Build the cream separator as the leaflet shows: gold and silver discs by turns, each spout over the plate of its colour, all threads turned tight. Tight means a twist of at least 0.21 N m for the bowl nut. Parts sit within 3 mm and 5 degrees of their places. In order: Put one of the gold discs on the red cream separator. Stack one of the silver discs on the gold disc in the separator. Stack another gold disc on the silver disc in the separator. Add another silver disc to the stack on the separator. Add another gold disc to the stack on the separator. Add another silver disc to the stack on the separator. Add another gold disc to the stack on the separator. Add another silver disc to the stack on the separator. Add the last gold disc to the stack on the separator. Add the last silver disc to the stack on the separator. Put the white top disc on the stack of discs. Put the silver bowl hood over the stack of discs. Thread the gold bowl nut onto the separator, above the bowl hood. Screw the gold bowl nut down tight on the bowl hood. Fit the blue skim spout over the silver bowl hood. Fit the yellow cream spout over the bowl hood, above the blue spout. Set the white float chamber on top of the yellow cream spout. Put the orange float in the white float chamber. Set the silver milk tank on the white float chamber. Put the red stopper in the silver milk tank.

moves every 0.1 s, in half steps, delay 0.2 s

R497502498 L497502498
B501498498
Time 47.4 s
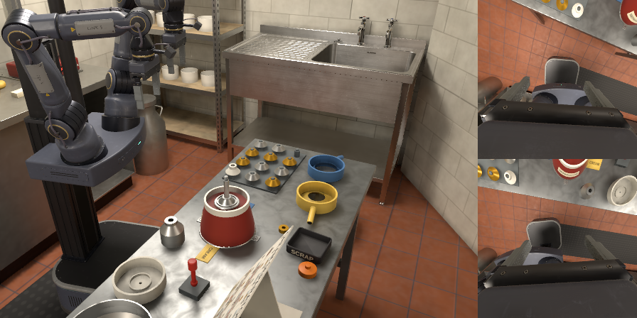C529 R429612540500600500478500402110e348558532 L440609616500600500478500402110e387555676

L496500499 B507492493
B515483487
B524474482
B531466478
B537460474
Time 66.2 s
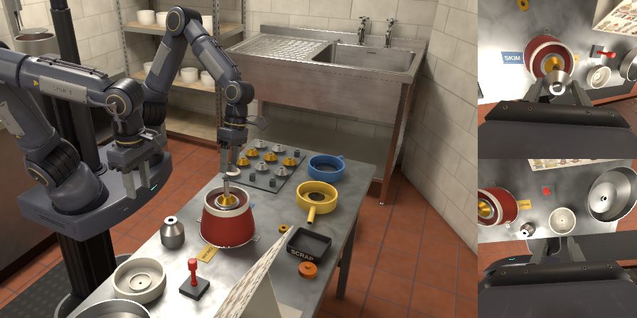C529 R438632448500600500454500411040e360558464 L487656506484594470457466416057e452562578

L501510503
L498502503
hold
hold
hold
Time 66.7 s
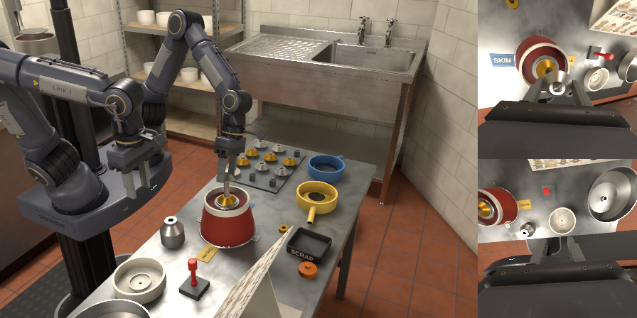C529 R438632448500600500454500411040e360558465 L487660504484594469457465417057e453563576

hold
hold
L498502503
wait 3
L499518502501500498500
L499534502
L497530498
L497514498501500498500
L497506501513500492500
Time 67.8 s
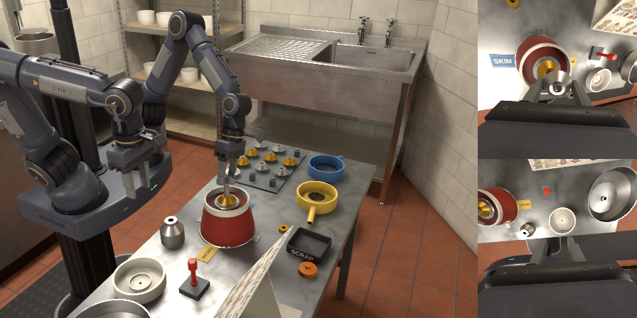C529 R438632448500600500454500411040e360558465 L487665504485594470457466416057e455564574

L499510504526500486500
L501516506534500482500
L502524508534500482500
L502538508527500485500
L500548507518500491500
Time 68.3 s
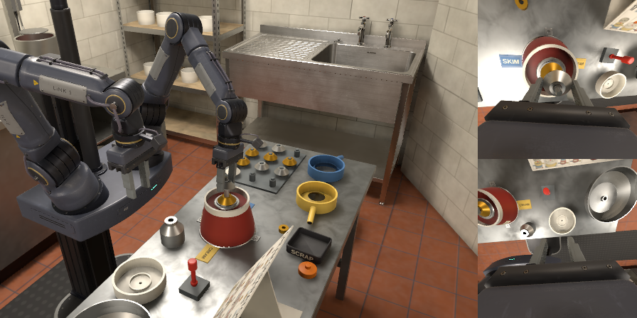C529 R438632448500600500454500411040e360558465 L487668504494599488454487412057e450564563

L499546504511500495500
L498536503504500498513
L496520502
L498508503
hold
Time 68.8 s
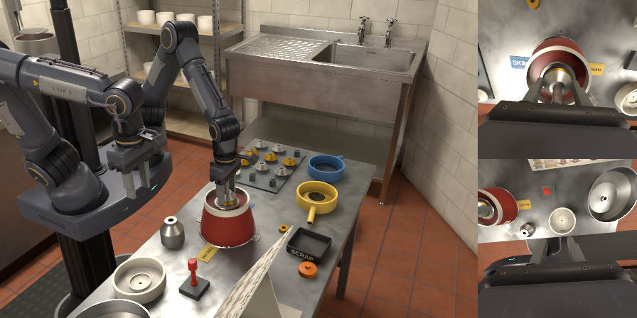C529 R438632448500600500454500411040e360558465 L487678505501600501454501411057e451567554

hold
hold
hold
hold
L497480501
L499452502
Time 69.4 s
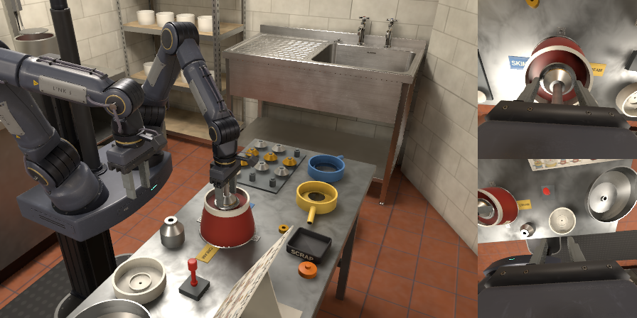C529 R438632448500600500454500411040e360558465 L487678505501600501454501411070e451567554

L498416503
L498394513
L504398541
L507418575
L512450607
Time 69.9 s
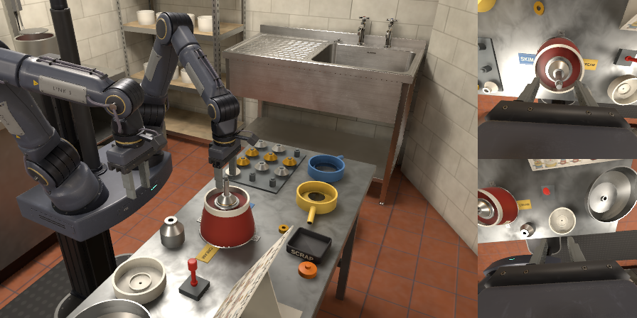C529 R438632448500600500454501411040e360558465 L488657508501600500454501411070e445560566

L514482625
L517506635
L516520637
L515530631500500500500
L514540630
